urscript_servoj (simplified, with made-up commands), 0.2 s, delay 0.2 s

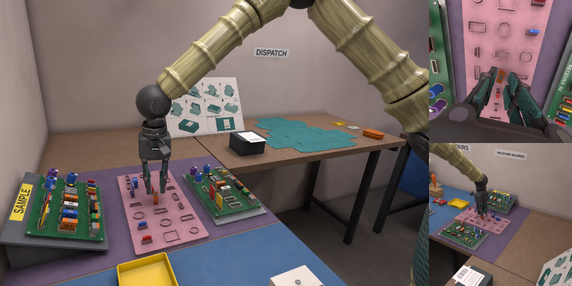R joints 137 21 15 97 -36 -48 -81, 786 -276 61, 0 -1 -100, 97 23 0, 24. Torso joints 540. Base. Camera 650 370 448, -3 -93 -37, -100 1 6
servoj([2.3897, 0.3669, 0.2644, 1.6928, -0.6280, -0.8376, -1.4066])
rq_move(200)
set_torso([0.540])
set_base([0.000, 0.000, 0.0000])

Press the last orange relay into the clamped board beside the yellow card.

servoj([2.3841, 0.3643, 0.2637, 1.6873, -0.6284, -0.8315, -1.4037])
set_base([0.000, 0.000, 0.0002])
